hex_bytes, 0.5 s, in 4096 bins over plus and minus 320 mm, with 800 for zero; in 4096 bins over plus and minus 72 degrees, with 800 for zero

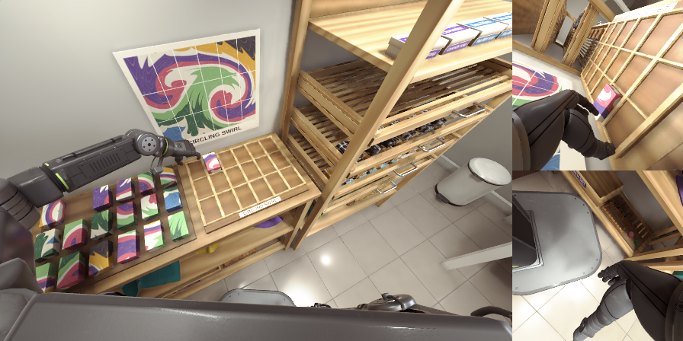R 218 976 -55, 32 80 -51, -43 60 68, 81, tips 13 -10 103, 18 89 104, 3 90 105, -11 90 102, -24 88 86. L -249 550 456, -12 96 25, -90 0 -43, 34, tips 12 -7 105, 12 -71 105, 5 -37 54, -8 -35 48, -19 -35 44. Base. Camera 1488, 0 80 60, 100 0 0

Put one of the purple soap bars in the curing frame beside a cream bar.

8037FF7FF8008008000008008008008008008008008008008008008008008008007D1BA48097F78987EC94A80680080080080080080080881F80080781A802806810800800800
